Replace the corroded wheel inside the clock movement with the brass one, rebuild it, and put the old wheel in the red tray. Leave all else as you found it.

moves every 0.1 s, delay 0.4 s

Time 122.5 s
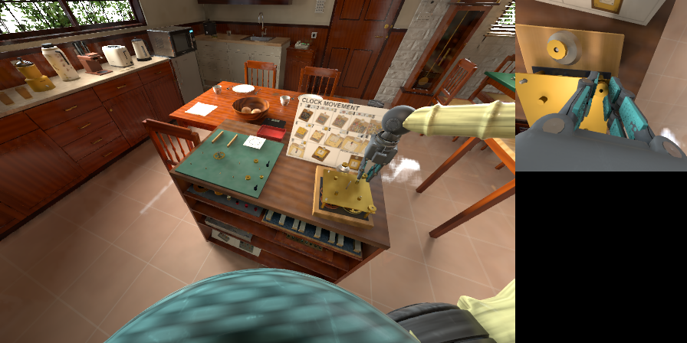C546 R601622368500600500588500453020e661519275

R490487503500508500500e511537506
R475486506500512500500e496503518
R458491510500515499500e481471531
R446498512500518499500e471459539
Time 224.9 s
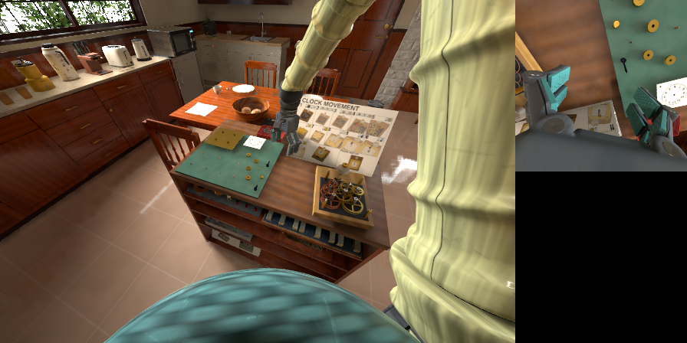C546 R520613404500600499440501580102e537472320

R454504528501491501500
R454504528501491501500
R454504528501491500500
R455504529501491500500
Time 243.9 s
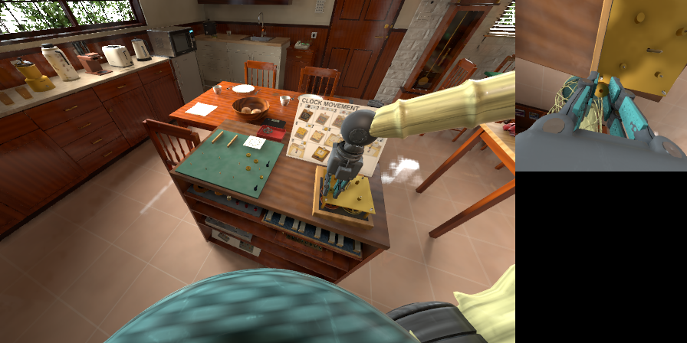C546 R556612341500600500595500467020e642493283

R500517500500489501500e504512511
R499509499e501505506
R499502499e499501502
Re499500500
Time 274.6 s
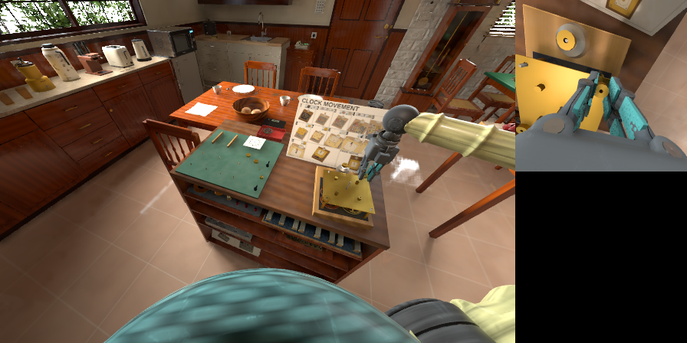C546 R601621368500600500596500471020e674557273

R500502499e501509500
R500504500e501507500
R500504500e500504501
R499504500e500503501
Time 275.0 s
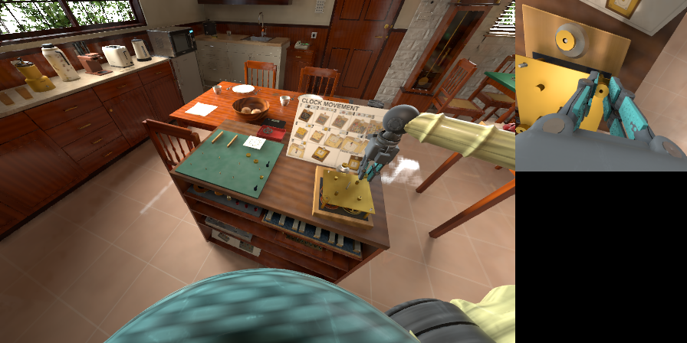C546 R601621368500600500596500471020e674557273

R499503500e500503501
R500503500e500501500
R500499500
hold
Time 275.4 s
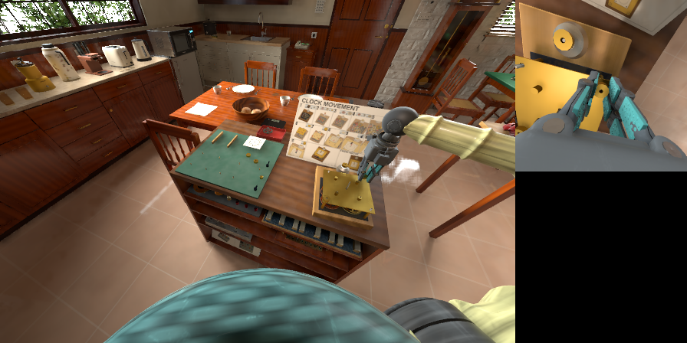C546 R601623368500600500596500471020e674560272

hold
hold
hold
hold
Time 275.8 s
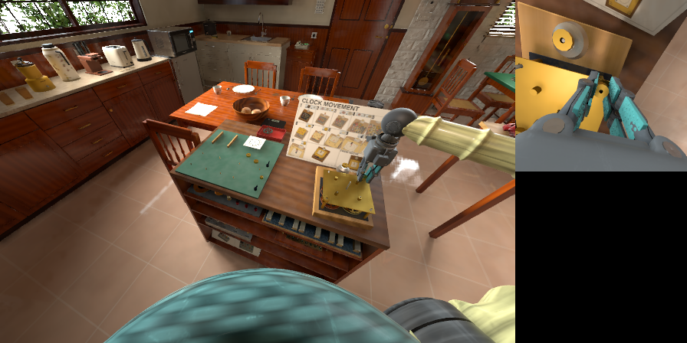C546 R601623368500600500596500471020e674560273

R500500499500521500500
R500500499500543499500
R499500499500551499500
R499500499500552500500
R499500499500552499500
R500500499499551499500
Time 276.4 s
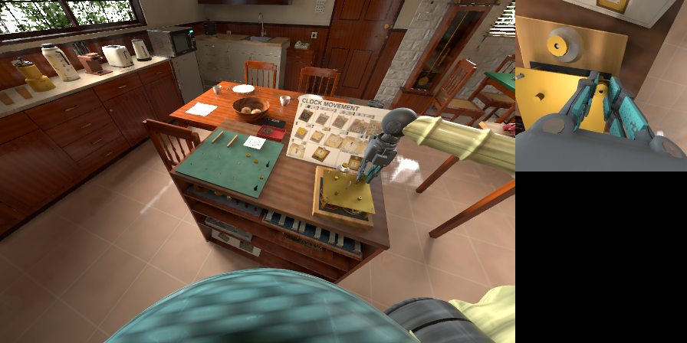C546 R601624368500600500587500451020e674560273

R499500499499551500500e499501502
R499500499500551500500
R499500499499551500500
R499500500499552499500
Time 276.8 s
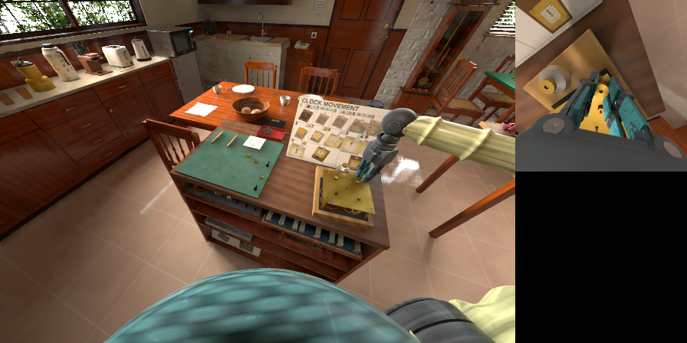C546 R601624368500600500527500404020e674560272

R499500500499552499500
R500500500499551500500
R500500499500552500500
R500500499500552499500
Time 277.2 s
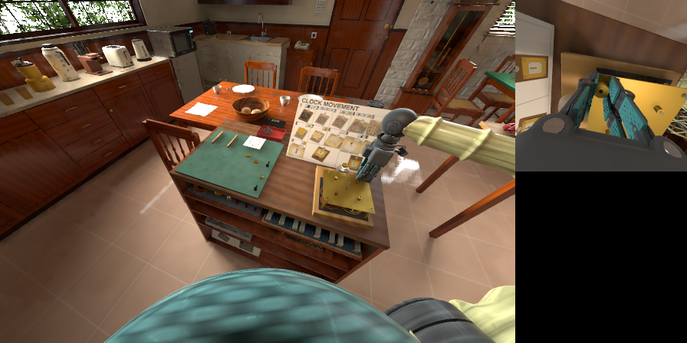C546 R601624368500600500452500412020e674560272

R500501500499552500500e500501501
R499501500499551500500
R499501500499551499500
R500501500500552499500
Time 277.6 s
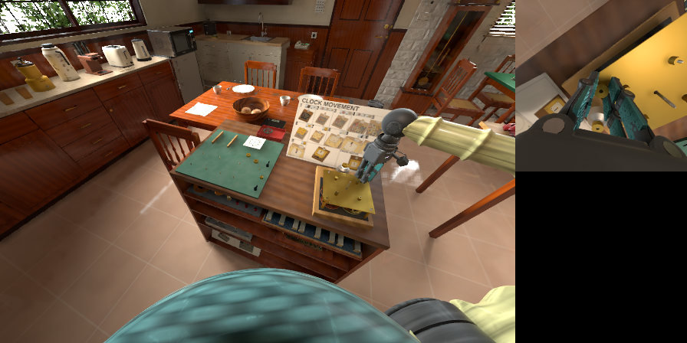C546 R601624368500600501404500472020e674560272

R500501500500552499500
R500501500499551500500
R500501500499551500500
R500501500499552499500e500500501
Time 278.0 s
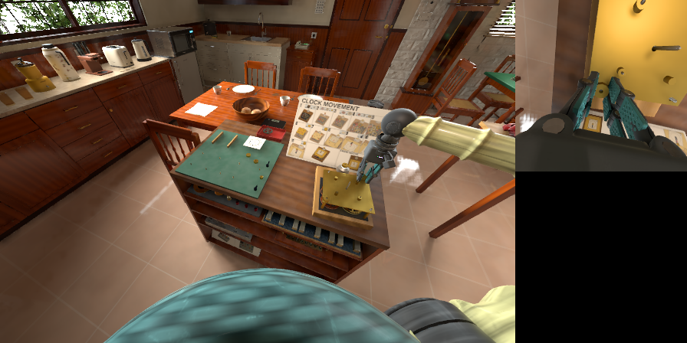C546 R601624368500600500412500547020e674559273

R500501500499552499500
R500501500499551499500
R500501500499550499510
R500501499500537500508
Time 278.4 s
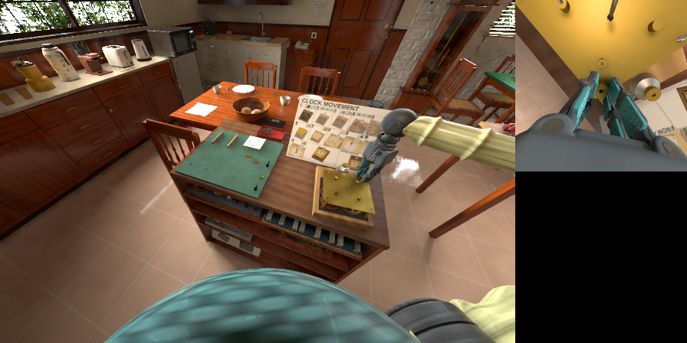C546 R601624368500600500471499596020e674559272

R499500500500516500500
hold
R499498500500499499500
R499499499500484500500
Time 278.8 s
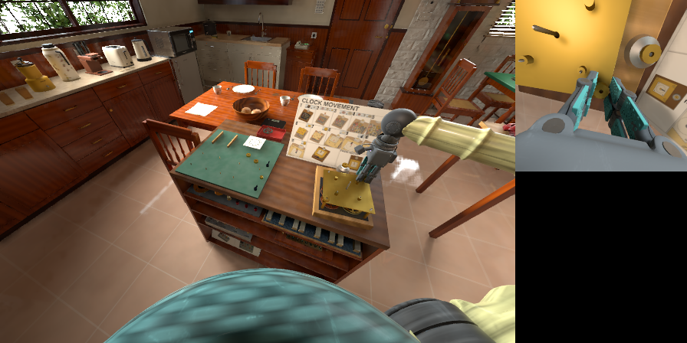C546 R601624368500600500543500590030e674558273

R499499499500463500500
R500500500500451500500
R500500500500449500500
R499499500500449500500e500503501
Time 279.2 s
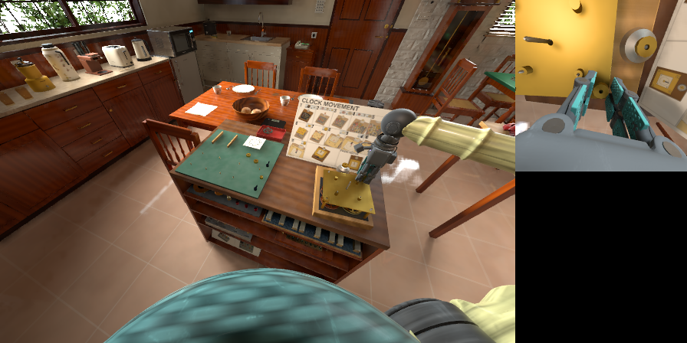C546 R601624368500600500547500588028e674558272

R499499500500448500500
R499500500500448500500
R499500500500448501500
R500499499500449501500
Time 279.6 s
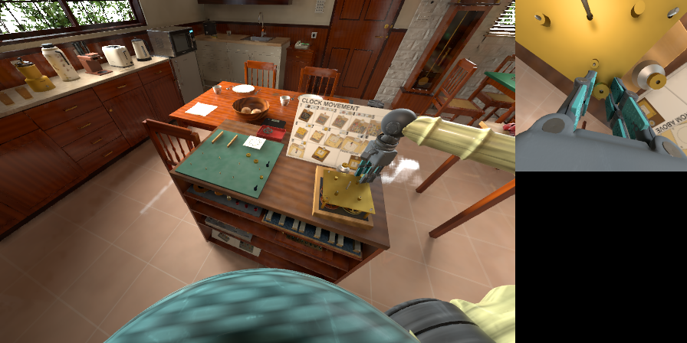C546 R601624368500600500477500597028e674558272

R500499499500449500500
R499499500500448500500
R499500500500448500500
R499500500500449500500
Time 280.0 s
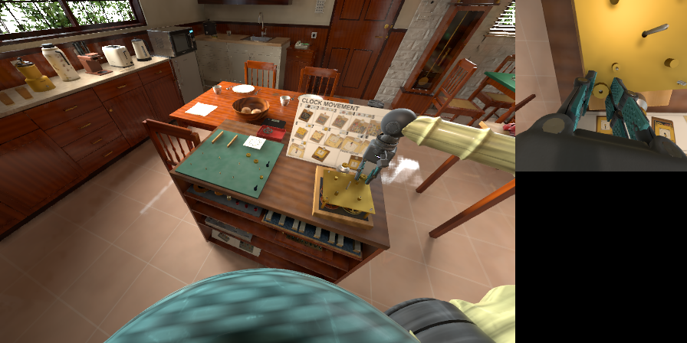C546 R601624368500600500415500553028e674559273

R500499500500449500500e501505500
R500499500500448500500
R499500500500448501500
R499499500501449501500
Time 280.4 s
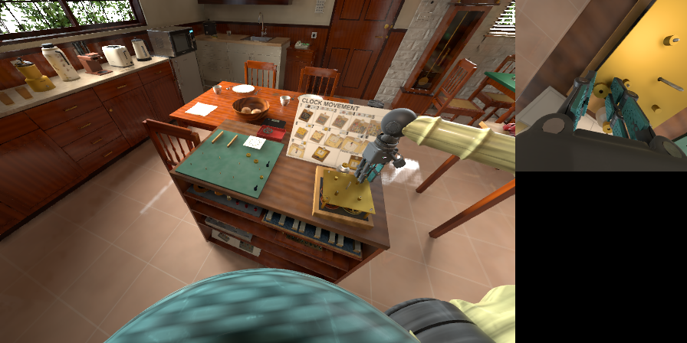C546 R601624368500600500402500478028e674559273

R499499500501449500500
R499499499500448500500
R499499500500449500500
R499499500500449501500
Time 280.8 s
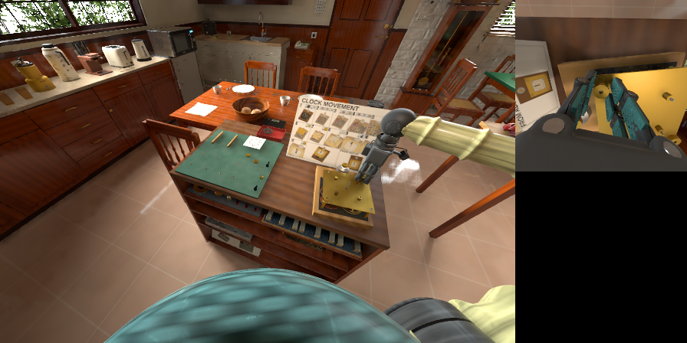C546 R601624368500600500446500416028e674560273

R499499500500448501500
R500500500500449500500
R500500500501449500500
R499499499501448500500
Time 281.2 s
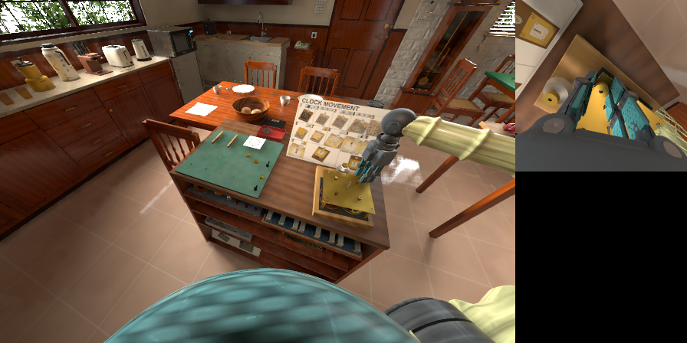C546 R601624368500600500521500402028e674560273

R499499499500458500484
R499500500500479500500
hold
R500500500500500500500
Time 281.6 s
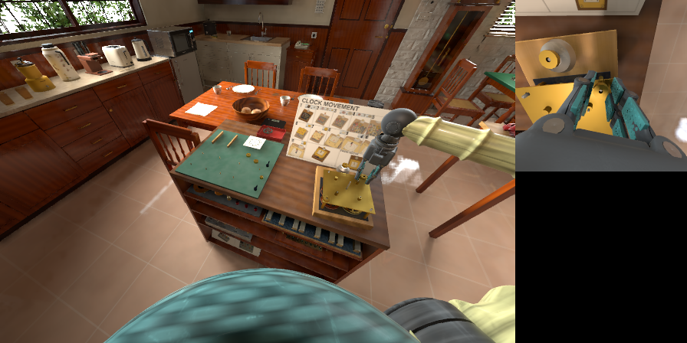C546 R601624368500600500584500445028e674560273

hold
hold
R500500500500522500500
R499500500500543500500
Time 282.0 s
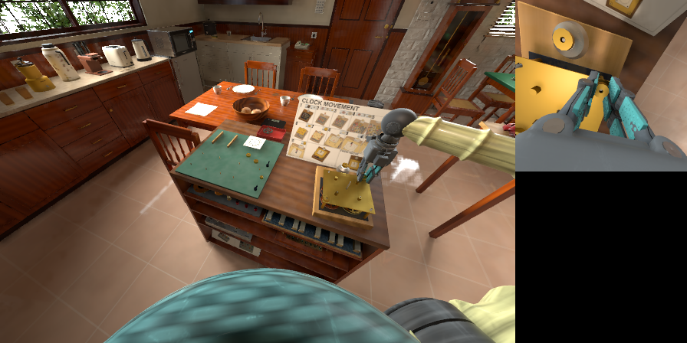C546 R601624368500600500596500472020e674560273

R499500500500551500500e500502500
R499500500500552500500
R499500499500552500500
R499500499499551500500
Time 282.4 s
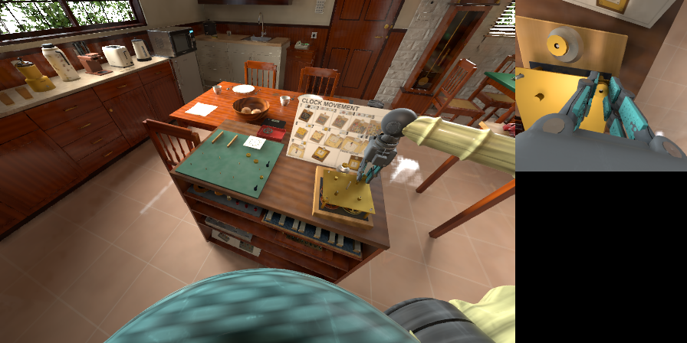C546 R601624368500600500587500451020e674560273

R499500499499551500500
R499500500499552500500
R499500499499552499500e501500500
R499500499499551499500
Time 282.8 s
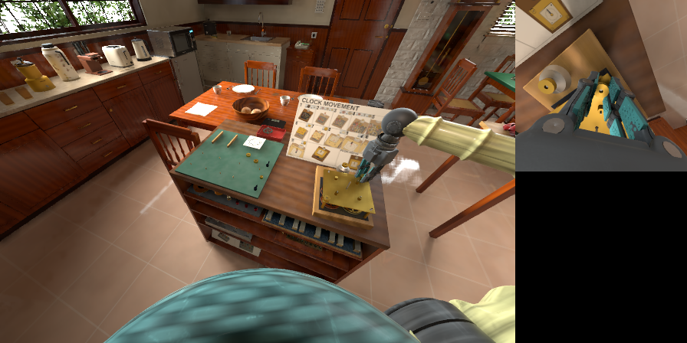C546 R601623368500600501527501404019e674560272

R499500499499552500500
R499500499500552500500
R499500499499551500500
R499500499499551500500
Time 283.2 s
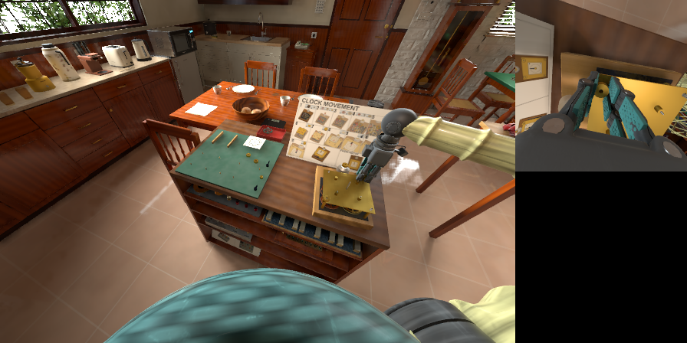C546 R601624368500600500452500412019e674560272

R499500499499552500500
R499500499499552500500
R499500499499551499500
R499500499499551499500e500500501
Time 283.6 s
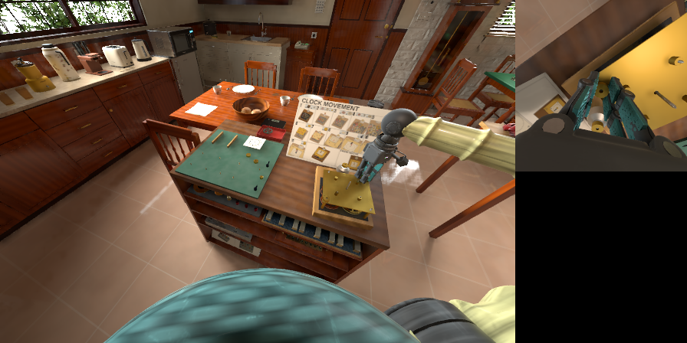C546 R601624368500600500404500471019e674560272

R499500499499552500500
R499500499499552500500
R499500499499551500500
R499500499499552500500
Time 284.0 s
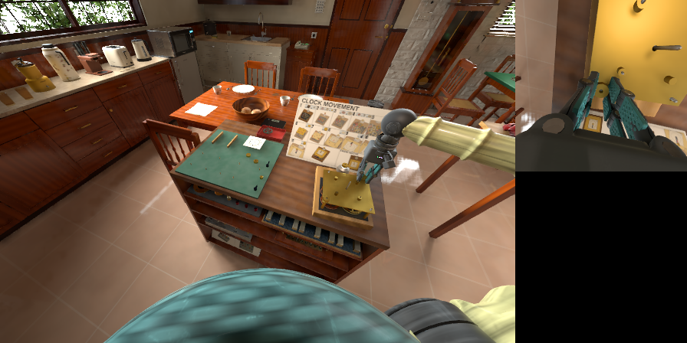C546 R601624368500600501412500547019e674559272

R499500499499552500500
R499500499499551500500
R499500499499550500510
R499500499499536500508
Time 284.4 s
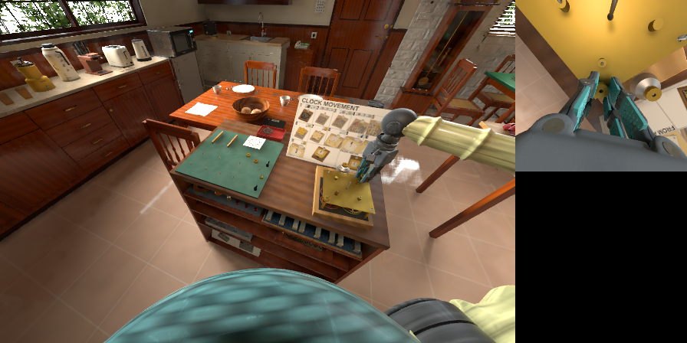C546 R601624368500600501471499596019e674559272

R499500500499516500500
Re500500501
R500499500500499500500
R500499500500484500500
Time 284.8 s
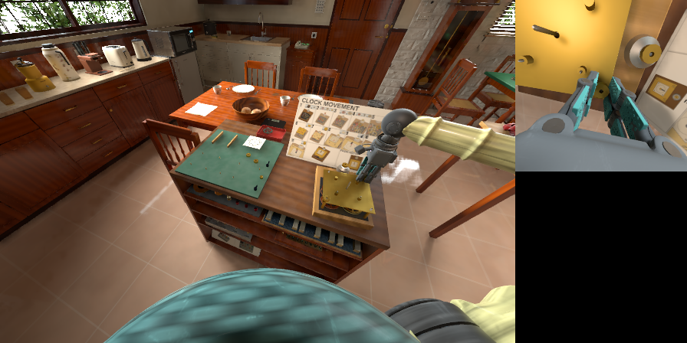C546 R601624368500600500543500590029e674558272

R499499500500463500500
R499499500500451500500
R499499499501449500500
R500500499501449500500e500505500
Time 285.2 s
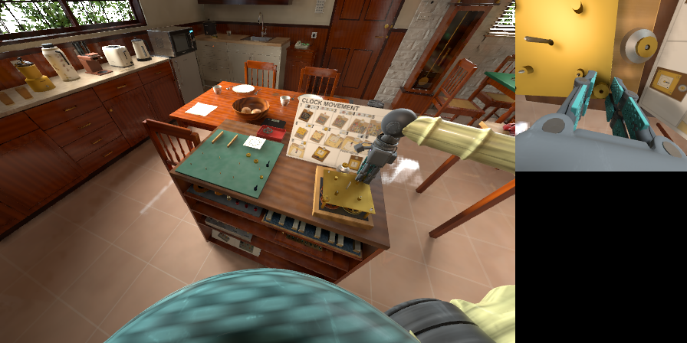C546 R601624368500600500547500588028e674558272

R500500500500449500500
R499500500500448500500
R499499500500448500500
R499499499500448500500
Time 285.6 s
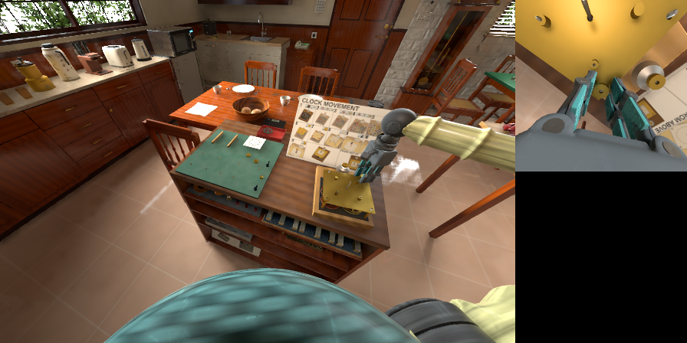C546 R601624368500600500478500597028e674558273

R499499500500449500500
R499500500500449500500e501505500
R500500500500448500500
R500500499500448501500
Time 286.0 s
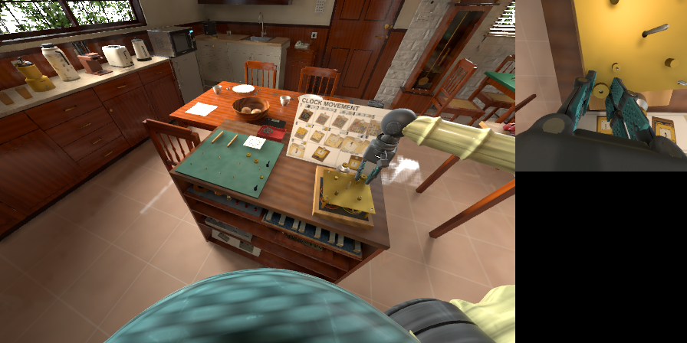C546 R601624368500600500415500553028e674558273

R499499499500449501500
R499500500500449500500
R499500500500448500500
R499499500500449500500
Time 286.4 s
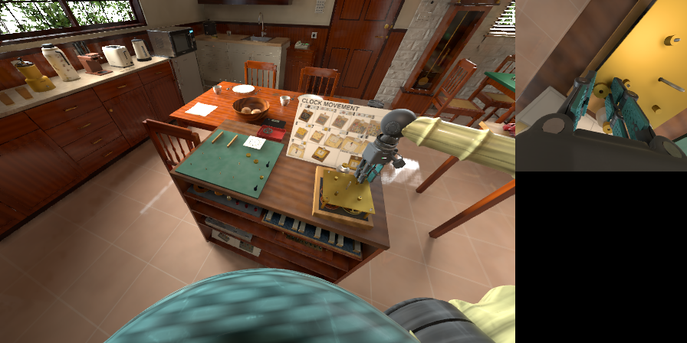C546 R601624368500600500403500478028e674560273

R500499500501449500500
R500500500501448500500
R499500499500448500500
R499499499500449500500
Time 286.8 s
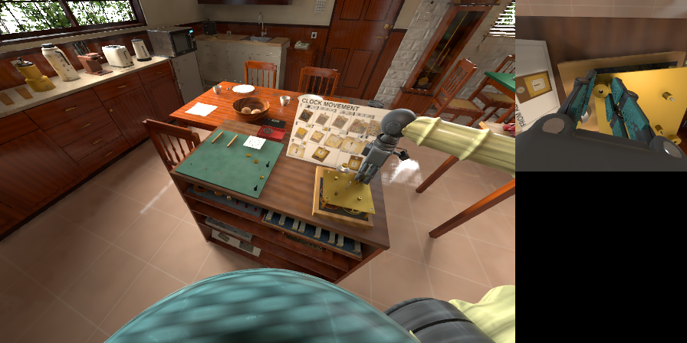C546 R601624368500600500446500416028e674560273

R499499500500449500500
R499500500500449500500e500503501
R499500500500448501500
R500500500500448501500
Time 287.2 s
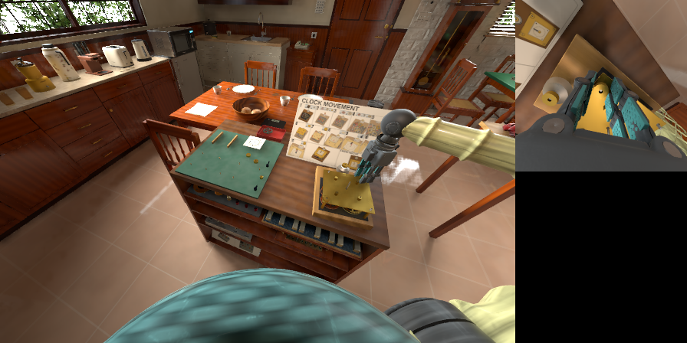C546 R601624368500600500521500402028e674560273

R500498500500459500484
R499499500500479500500
hold
hold
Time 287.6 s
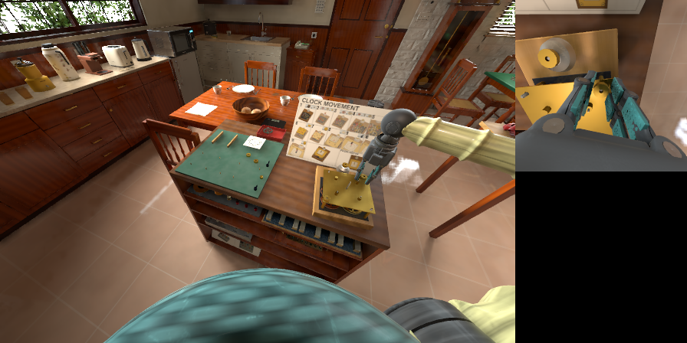C546 R601624368500600500584500446028e674560273

hold
hold
hold
hold
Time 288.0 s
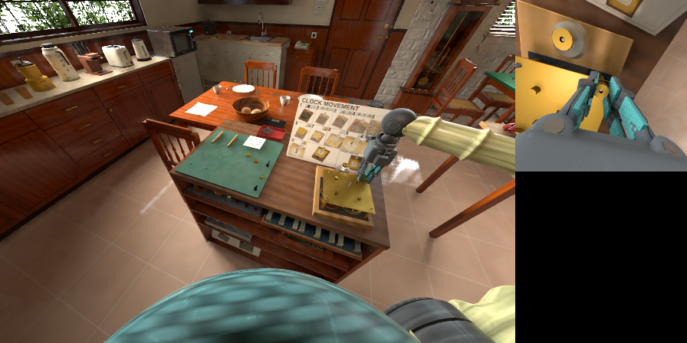C546 R601624368500600500596500472019e674560273

R499499500
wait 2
R499499500500521500500
R499499500500543499500
R499499500500551499500
R499499500500552499500
R499499500500552499500
R499499500500552499500
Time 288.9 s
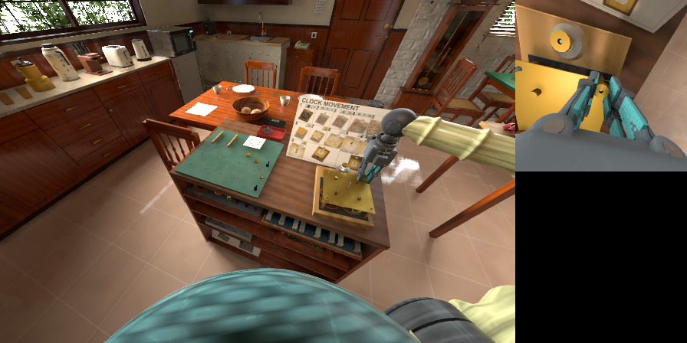C546 R601624368500600500592500460019e674560273

R499499500499552499500e501500500
R499499500499551499500
R499499500499551499500
R499499500500551500500
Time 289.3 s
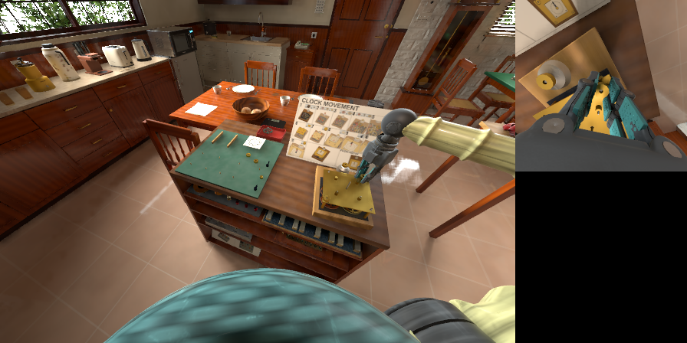C546 R601624368500600500537500407019e674560272

R499499500500551500500
R499499499499552500500
R498499499499552500500
R498499499499551499500
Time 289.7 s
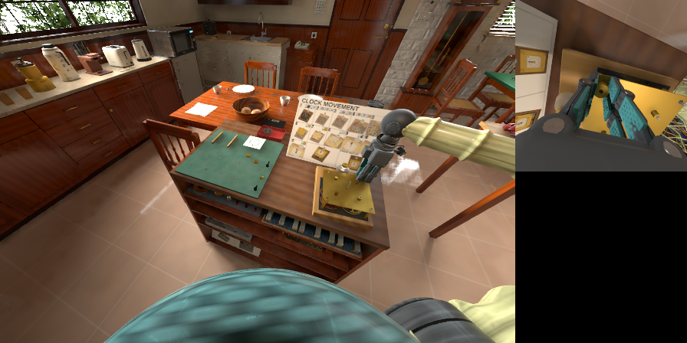C546 R601624368500600500461500408019e674560273

R498499499499551500500
R498499499500552500500e500502500
R499499499500552500500
R498499499499551500500
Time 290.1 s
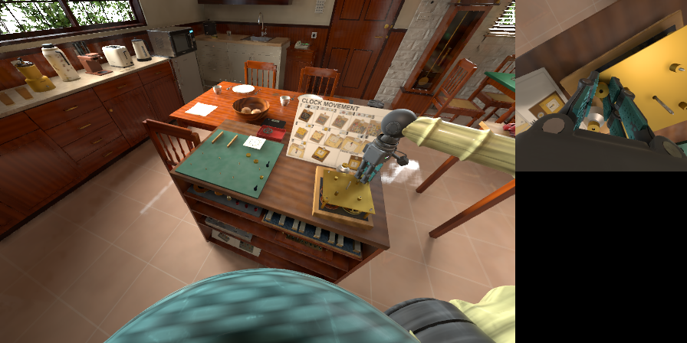C546 R601624368500600500407500462019e674560272

R498499499499552500500
R498499499499552500500
R498499499499551500500e500499500
R498499499499551500500
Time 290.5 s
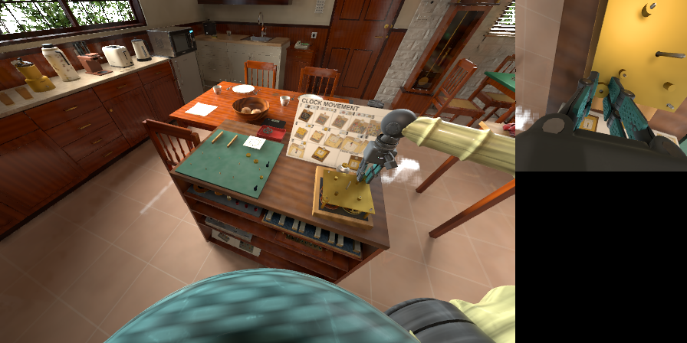C546 R601624368500600501408500538019e674559272

R498499499499552500500
R498499500499552500500
R498499500499551500510e500500501
R498499500499536500509
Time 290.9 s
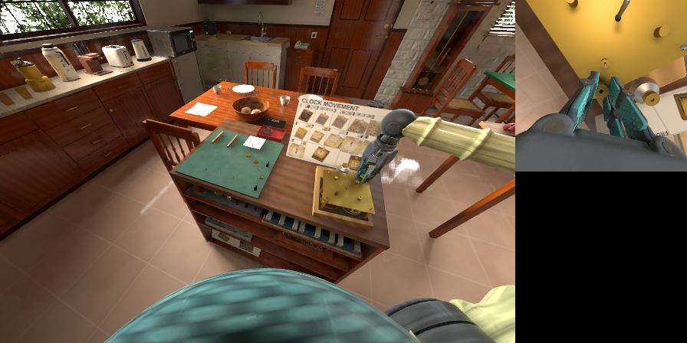C546 R601624368500600500461499592019e674559272

R499499500500515500500
R499500499500503500500
R500500499
R500500500500484500500
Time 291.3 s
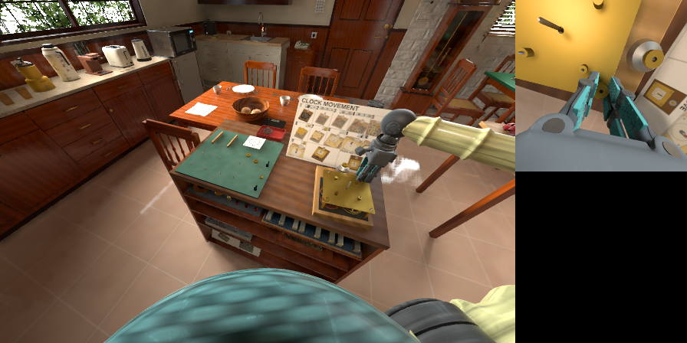C546 R601624368500600500537500593021e674558273

R499499500500463500500
R499499500500452500500
R499499500500449500500
R499500499500448500500
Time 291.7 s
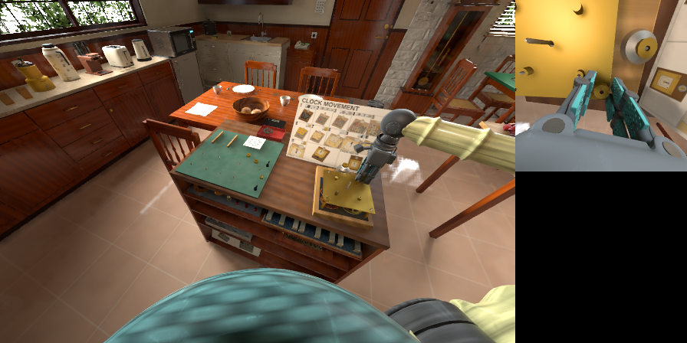C546 R601624368500600500550500587029e674558273

R499500499500448500500
R500499500500448500500
R500499500500449500500e502505498
R499500500500449501500
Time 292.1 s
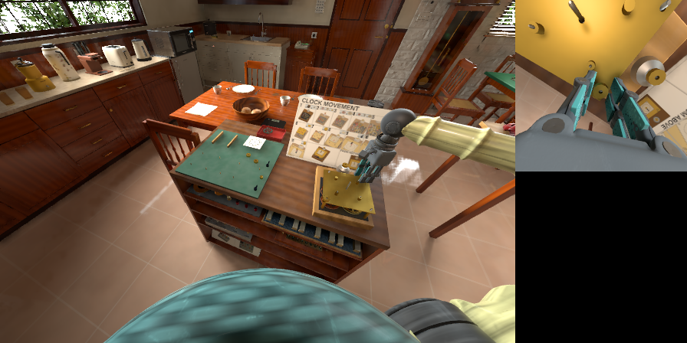C546 R601624368500600500487500599029e674558273

R499500499500449501500
R499499500500449500500
R499499500500448500500
R499500498500448500500
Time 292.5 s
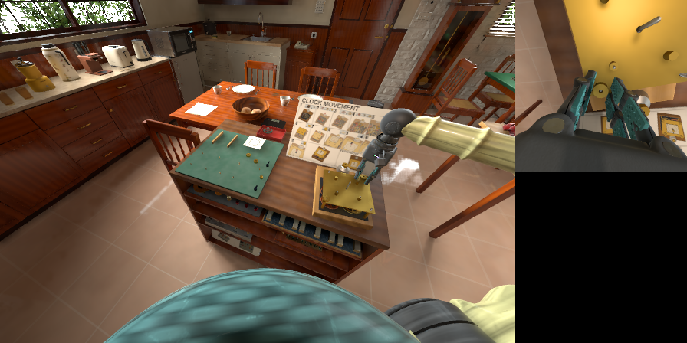C546 R601624368500600500421500561028e674559273

R500499499501448500500
R500499500500449500500
R499500500500449500500
R499500500500448500500e501506500
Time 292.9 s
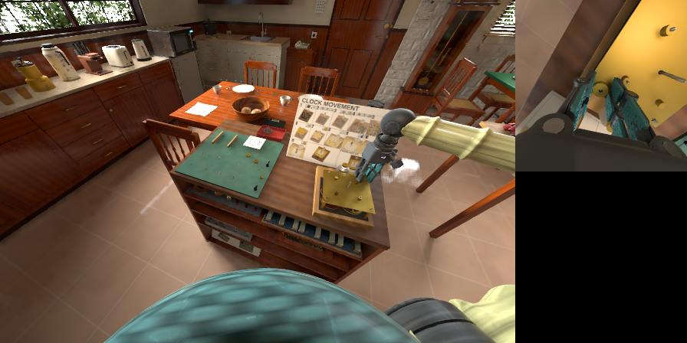C546 R601624368500600500401500488029e674558273

R500499499500448501500
R500500499500449501500
R499500500500449500500
R498499500500448500500
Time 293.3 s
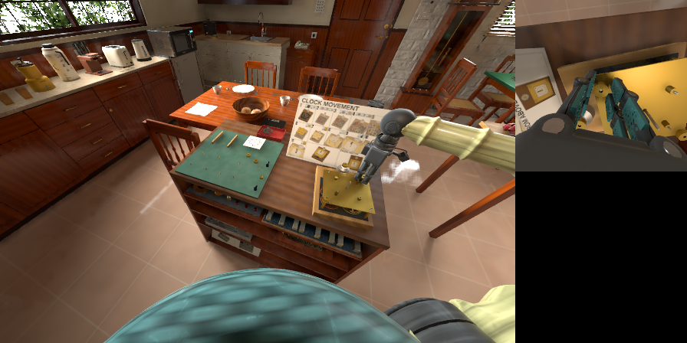C546 R601624368500600500438500422028e674559273

R499499500501448500500
R500500500501448500500
R500500500500448500500
R499499500500449500500
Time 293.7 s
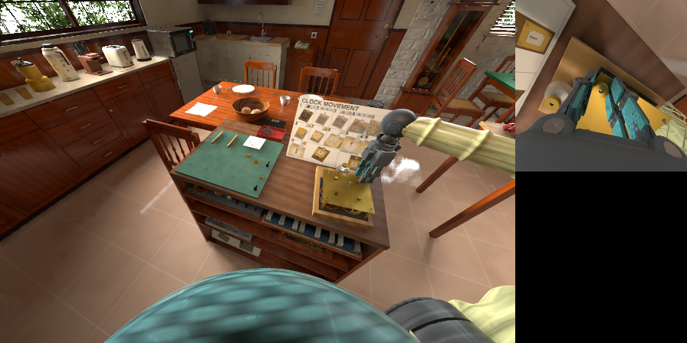C546 R601624368500600500511500401028e674560273

R498499499500459501483
R499499499500479501500
R500499500500494500500
hold
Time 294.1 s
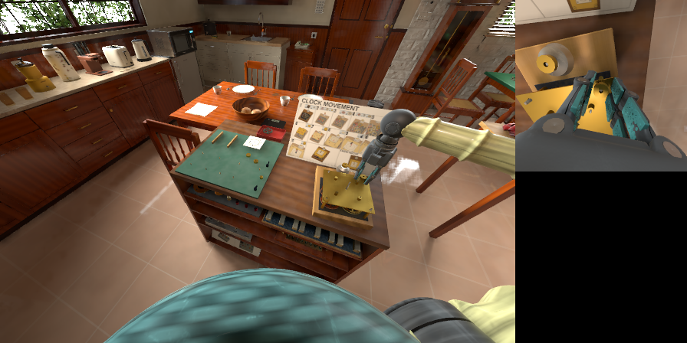C546 R601624368500600500578500438028e674560273

hold
hold
R499499500500522500500
R499499500500543500500
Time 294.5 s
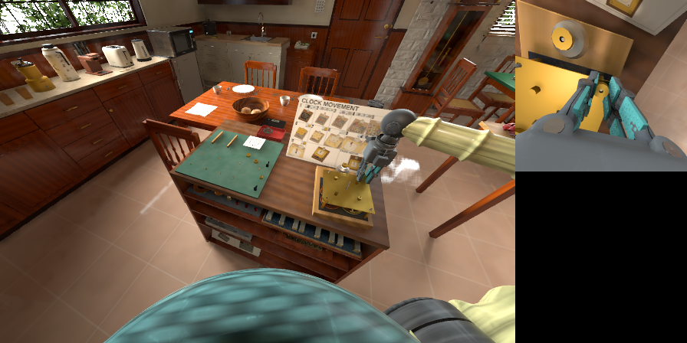C546 R601624368500600500596500472020e674561273

R499499500500549499500
R499499500500549499500
R499499500500550499500
R499499500499550499500e501501500
